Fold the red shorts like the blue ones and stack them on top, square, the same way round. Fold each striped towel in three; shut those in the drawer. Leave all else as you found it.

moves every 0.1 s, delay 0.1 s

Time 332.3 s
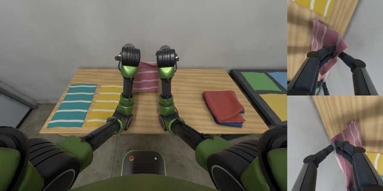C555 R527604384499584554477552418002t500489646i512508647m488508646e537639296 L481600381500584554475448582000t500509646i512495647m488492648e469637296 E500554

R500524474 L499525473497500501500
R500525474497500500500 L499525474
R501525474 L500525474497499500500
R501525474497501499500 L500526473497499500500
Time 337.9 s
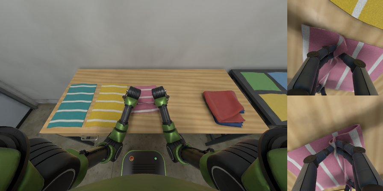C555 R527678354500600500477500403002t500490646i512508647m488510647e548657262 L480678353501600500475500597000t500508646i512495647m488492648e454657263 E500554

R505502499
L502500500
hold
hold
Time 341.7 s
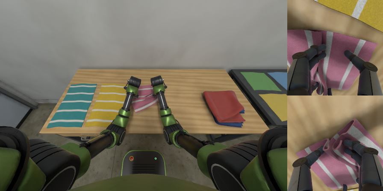C555 R526679379500600500477500403045t500468645i512531646m488530646e544650282 L480679376501600500475500597046t500532645i512469647m488470646e458650280 E500554

hold
hold
hold
R500503501493500502500t500499500i500501500m500501500
R500506502487500503500
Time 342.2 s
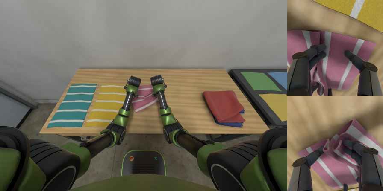C555 R526679380500600500477500403045t500468645i512531646m488530646e543649283 L479679377501600500475500597046t500532645i512469647m488470646e458649281 E500554

R500505502487500503500m500501501
R500503501492500502500m500501501
hold
Rm500501500
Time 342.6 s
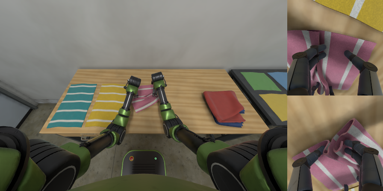C555 R526680380497599487477487404046t500468645i512531646m488531647e543645289 L479679377501600500475500597046t500532645i512469647m488470646e458649281 E500554

hold
Rt500499501
R500501496501498500500t500490501i500508501m500510500 L500499500
R500501492502494500500t500488500i500508500m500511499
R500501490503493499500t500488500i500507500m500511499
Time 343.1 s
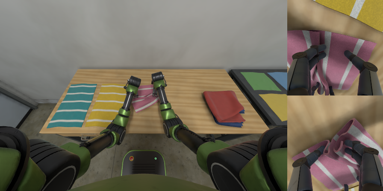C555 R526680380497599487477487403049t500467646i512533647m488533647e543645289 L479679377501600500475500597046t500532645i512469647m488470646e458649281 E500554

R500501492502494499500t500491500m500508500 L500499499
Rt500494500m500503500
Rt500498500i500499500m500499500
Rt500506500i500496500m500495500
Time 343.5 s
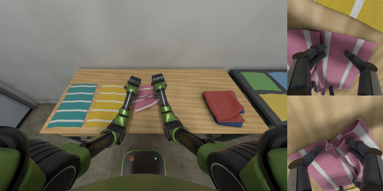C555 R526680378499599490484490402069t500456645i512539647m488544647e544647286 L479679377501600500475500597046t500532645i512469647m488470646e458649281 E500554

Rt500512499i500492499m500491499
Rt500517498i500489498m500488499
R500501497500499500500t500511498i500493499m500492499
R501500493501497500500t500499500i500503500m500501500
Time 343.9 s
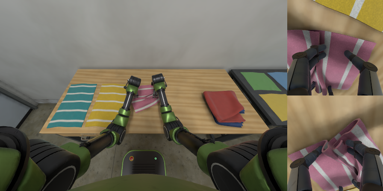C555 R526680378499599490484489402052t500466645i512533646m488536646e544647286 L479679377501600500475500597046t500532645i512469647m488470646e458649281 E500554

R501499491502496500500t500485502i500514502m500511501
R501499492502496500500t500481502i500518501m500515501
Rt500483501m500514501
Rt500488500m500510500
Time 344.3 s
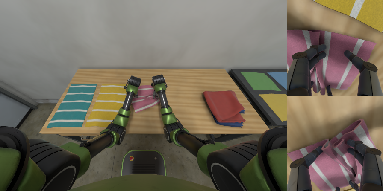C555 R526680376499600491488491401066t500459646i512541647m488542646e544649283 L479679377501600500475500597046t500532645i512469647m488470646e458649281 E500554

Rt500491500m500507500
Rt500494499m500503499
Ri500499500m500501500
R500500498t500501500i500498500m500498500
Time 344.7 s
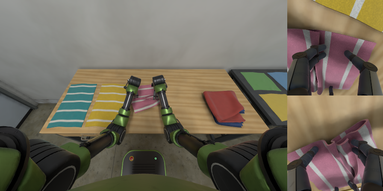C555 R526680376499600492489492401086t500447646i512548646m488551647e544649283 L479679377501600500475500597046t500532645i512469647m488470646e458649281 E500554

R500500495500499500500t500501500i500500501m500499500
R500500491501497500500t500499500i500506500m500503500
Rt500496500i500510500m500506500
R501500494
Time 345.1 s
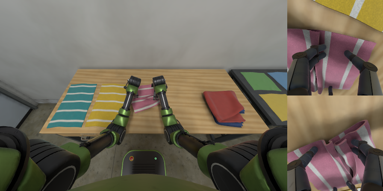C555 R526680374499600492490492401088t500445645i512550647m488552647e545650282 L479679377501600500475500597046t500532645i512469647m488470646e458649281 E500554

Rt500497501
hold
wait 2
R500500495500498500500t500490500i500509500m500509500
R500500491501497500500t500488499
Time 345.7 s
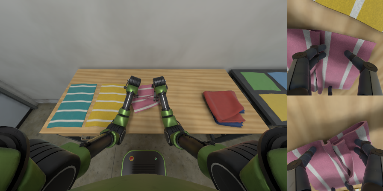C555 R526680374499600493491493401097t500442646i512556647m488556647e545650280 L479679377501600500475500597046t500532645i512469647m488470646e458649281 E500554

Rt500489499
R500500494t500493499
Rt500497499
R500500499t500499500i500499500m500499500
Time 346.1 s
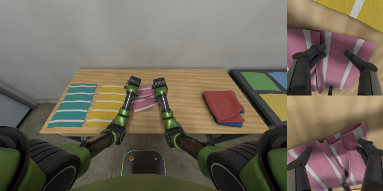C555 R526680372500600494494494400118t500429645i512565647m488565647e545652278 L479679377501600500475500597046t500532645i512469647m488470646e458649281 E500554

Rt500506502i500496501m500496501
Rt500511503i500493501m500493501
Rt500513503i500492502m500492502
Ri500494501m500494501
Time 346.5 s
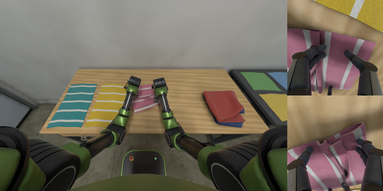C555 R527680372500600494494494400109t500434647i512560648m488560647e545652278 L479679377501600500475500597046t500532645i512469647m488470646e458649281 E500554

R500500497t500505501i500498500m500498500
R500501493500499500500t500498500i500505500m500505500
R500501491500498500500t500490499i500513499m500513499
R500501492t500487498i500516498m500513499
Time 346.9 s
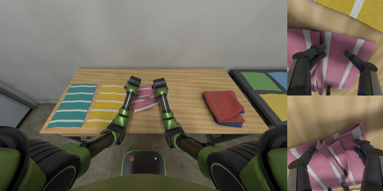C555 R527680371500600494494494400105t500437647i512560648m488559648e546652277 L479679377501600500475500597046t500532645i512469647m488470646e458649281 E500554

Rt500488498m500512499
Rt500492498i500506499m500507499
R500500499t500495499
Rt500498499
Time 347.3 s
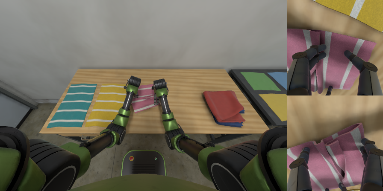C555 R527681369500600494496494400126t500423645i512574646m488573647e546653276 L479679377501600500475500597046t500532645i512469647m488470646e458649281 E500554

hold
Rt500501500
hold
R500498499503501500500t500509501i500493500m500494500
R501493499510502500500t500511503i500496501m500497501 L500501500
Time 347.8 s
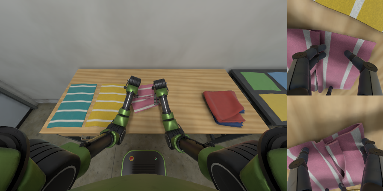C555 R527681369500600494496494400126t500422644i512574647m488573647e546653276 L479679377501600500475500597046t500532645i512469647m488470646e458649281 E500554

R501488499516503500500t500515505i500491503m500491503 L500502501
R501485500521504500500t500523505i500483504m500483504 L500503502
R501487500520504500500t500525503i500479503m500479503 L500504502
R501495500514502500500t500494496i500502497m500503497 L500506502
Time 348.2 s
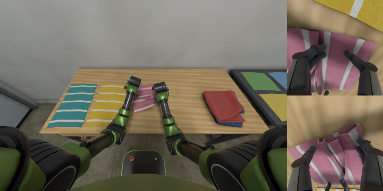C555 R527677370500599512492512401099t500444650i512560650m488560650e547655270 L479680377501600500475500597046t500532645i512469647m488470646e458649282 E500554

R500502500t500488495i500508496m500508496 L500507502
Rt500489497i500508498m500508498
R500503499t500509500i500494500m500494500
Rt500499500i500501500m500501500
